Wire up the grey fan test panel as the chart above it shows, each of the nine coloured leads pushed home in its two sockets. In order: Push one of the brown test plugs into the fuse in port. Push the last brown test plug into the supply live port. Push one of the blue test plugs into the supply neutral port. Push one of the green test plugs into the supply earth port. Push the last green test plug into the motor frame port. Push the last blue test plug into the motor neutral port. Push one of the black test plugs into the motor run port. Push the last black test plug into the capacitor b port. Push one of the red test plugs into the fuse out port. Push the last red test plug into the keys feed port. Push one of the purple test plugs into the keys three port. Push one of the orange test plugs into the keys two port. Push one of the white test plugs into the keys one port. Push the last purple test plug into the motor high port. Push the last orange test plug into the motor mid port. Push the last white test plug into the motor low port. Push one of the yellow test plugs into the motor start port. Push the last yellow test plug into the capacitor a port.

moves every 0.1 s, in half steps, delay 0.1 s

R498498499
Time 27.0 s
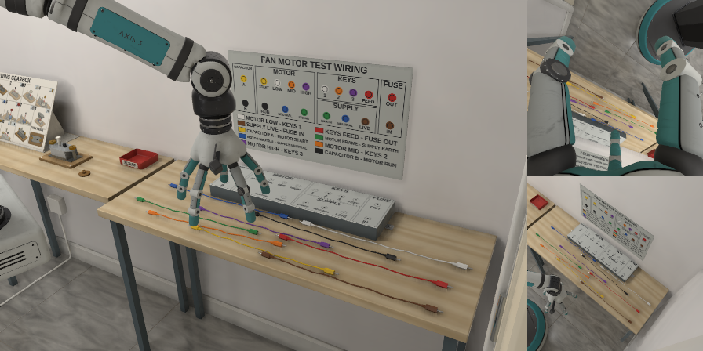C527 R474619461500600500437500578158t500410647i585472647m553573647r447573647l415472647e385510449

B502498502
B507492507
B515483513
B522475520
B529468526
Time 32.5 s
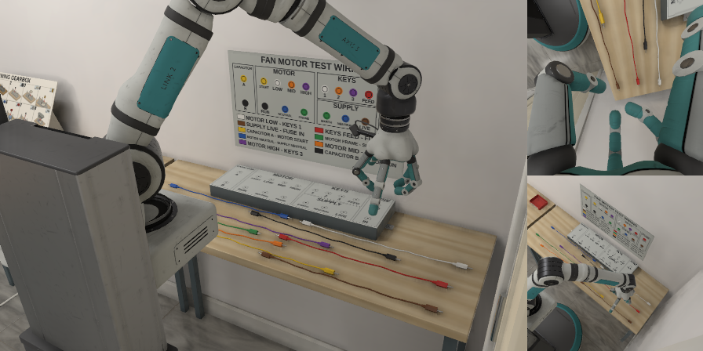C527 R565633483500600500592501460031t500471633i612464630m512517633r488517633l388464630e480517461

R517512478500576500500t500507500m497496500r503496500
R517512478498576499500t500505500
R517510478498578499500t500505500
R517510478500578500500t500506500
R517510478501576498500t500506500
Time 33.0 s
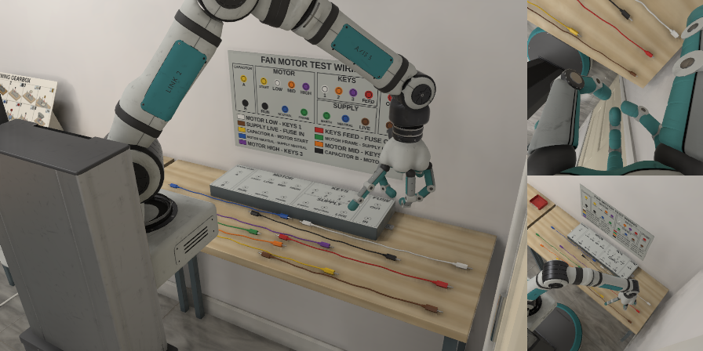C527 R569636477499600500548500412019t500480633i612464630m509513633r490513633l388464630e485520459

R517510478501576498500t500501499m499499499r501499499
R517510478500578500500t500502500m500500499r500500499
R519512479500578500500t500501500m501500500r499500500
R519510479498574499500m500500501r500500501
R520510475498568499500
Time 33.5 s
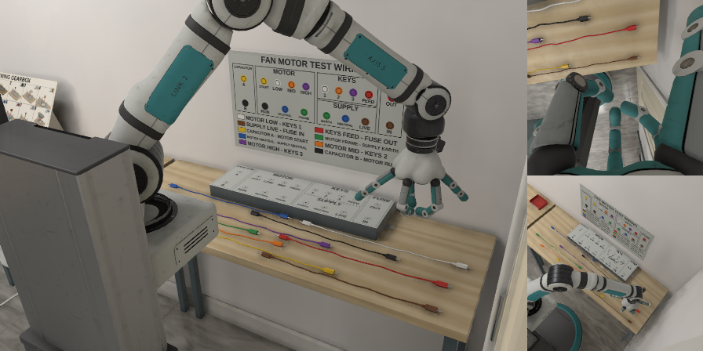C527 R575640472499600500478500402017t500483633i612464630m510513632r490513632l388464630e490524458

R522506471500558500500
R520504475500538500500
R516500480501520498500
R508498488
R501498496498502499500
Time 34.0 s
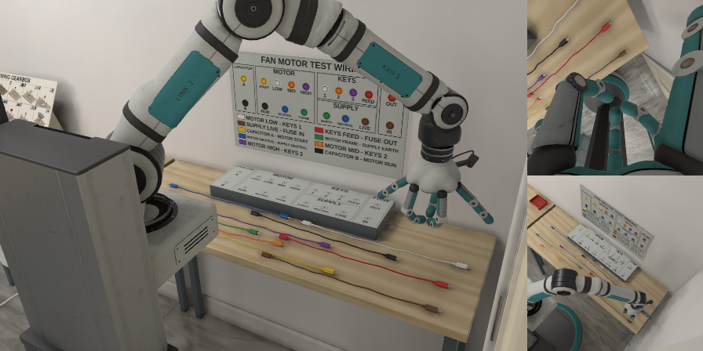C527 R581641466500600501449500414016t500483633i612464630m509513633r491513633l388464630e493527456

hold
hold
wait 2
R496496499
hold
R496496499
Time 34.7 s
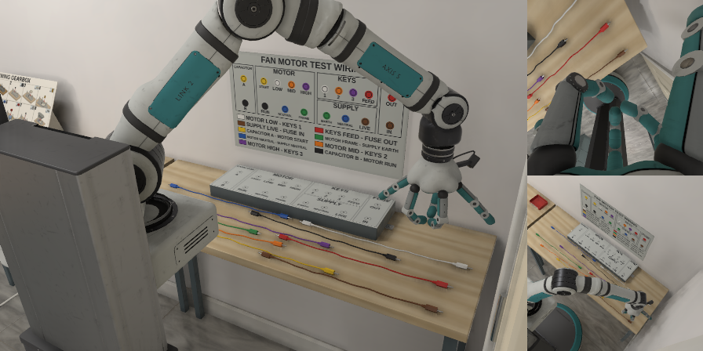C527 R580641466500600500448500414016t500483633i612464630m509513633r491513633l388464630e493526456

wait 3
R498500499
R498510499e500512500
R496524499e498526499
R496536499e498538499
R498544499e503544499
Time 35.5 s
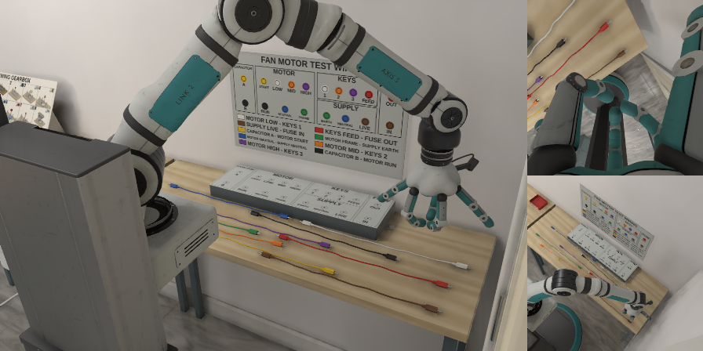C527 R580645466500600500448500414016t500483633i612464630m509513633r491513633l388464630e493531456

R498548499e504546501
R498546499e503544499
R497542501e500542500
R497538501e500540500
R498536499e500540500
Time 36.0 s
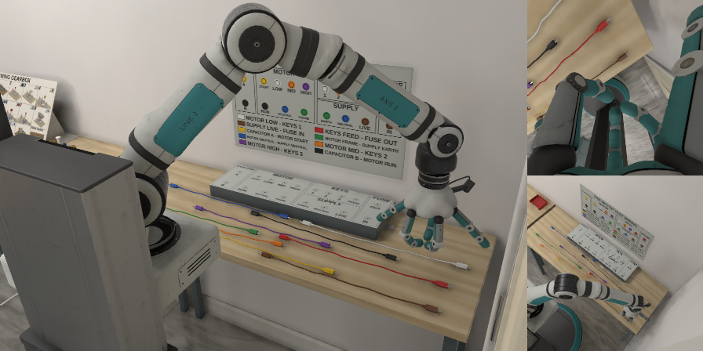C527 R580659466500600500448500414016t500483633i612464630m509513633r491513633l388464630e494543456

R498536499e498540499
R497540498e500542500
R496538499e498540499
R497538501e500540500
R498536499e500540500
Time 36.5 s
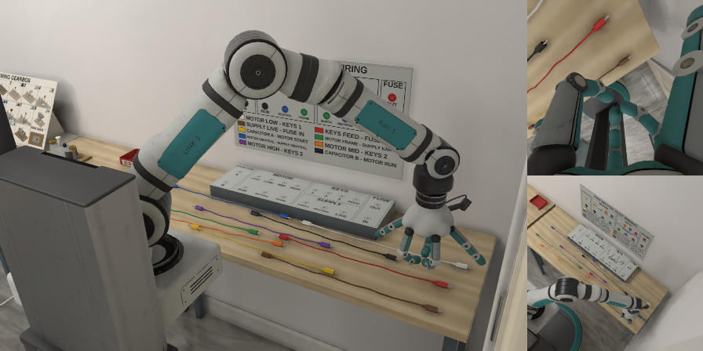C527 R580669466500600500448500414016t500483633i612464630m509513633r491513633l388464630e494554456

R498534499e498540499
R498526499e496538499
R497514501e496524499
hold
hold
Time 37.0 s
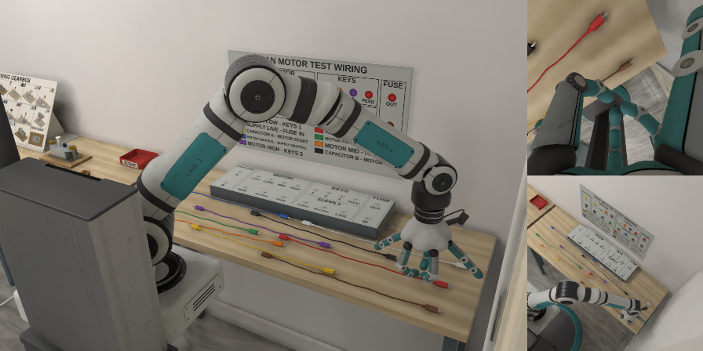C527 R580676466500600500448500414016t500483633i612464630m509513633r491513633l388464630e493562456

hold
hold
R498500499
R498506499
R498516499
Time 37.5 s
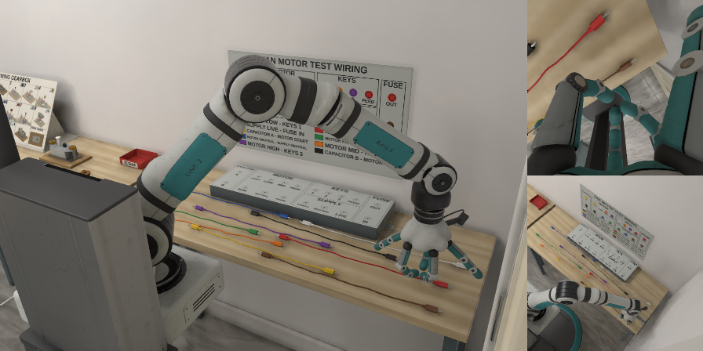C527 R580677466500600500449500414016t500483633i612464630m509513633r491513633l388464630e493562456

R496526499
R496528499503500499500
R498522499
hold
hold
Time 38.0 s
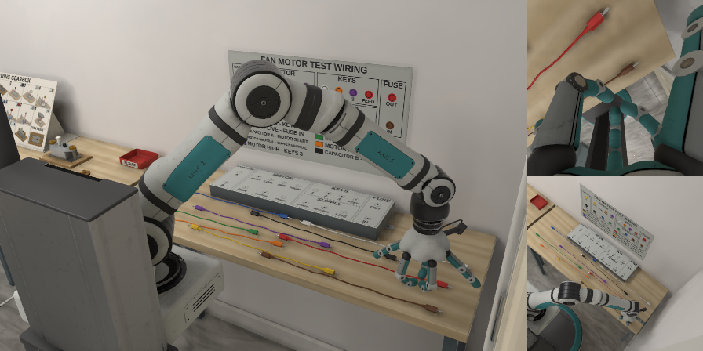C527 R580683466500600501449501414016t500483633i612464630m509513633r491513633l388464630e496564456

hold
R497528501
R499556502
R498564503
R498554503500498500500
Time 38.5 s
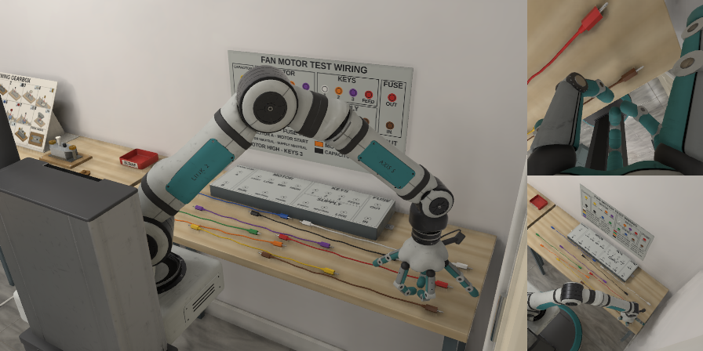C527 R580693467500600501448500414016t500483633i612464630m509513633r491513633l388464630e499568456

R498544503
R499536502
R500526500
R498518499
hold
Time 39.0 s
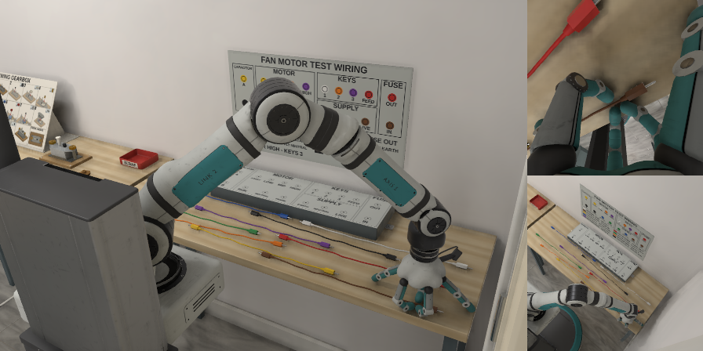C527 R580701467500600501449500414015t500484632i612464630m509513632r491512632l388464630e503573457

R496506499m501501500
Rr499501500
Rm501501501r499502501
Rm501501501
R496502499
R496500499m502501502
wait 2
Rt500503501m499498501r501498501
Rt500504501m497497501r502497501
Rt500505500r502496500
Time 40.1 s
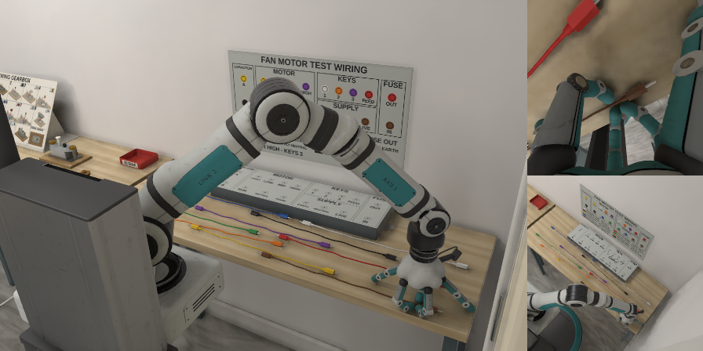C527 R580701467500600501449500414012t500487633i612464630m508511632r492511632l388464630e503573457

R497502501t500505500m497496500r503496500
Rt500505500m497496500r503496500
Rt500505500
Rt500505500m496496501r504496500
Rt500505500m495495502r504495501
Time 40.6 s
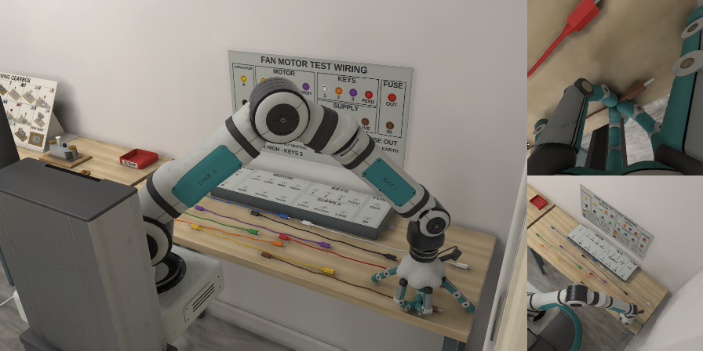C527 R580701467500600501449500414002t500493634i612464630m506507634r493508634l388464630e503573457

Rt500500499m495495501r505494501
Rt500505496m496496496r504496496
R497508501500500500500t500513489i496501503m492491491r508491490l504501503
Rt500520483i494502505m489487485r511488484l506502505
R497502501t500520481i494502505m488485484r512486483l506502505
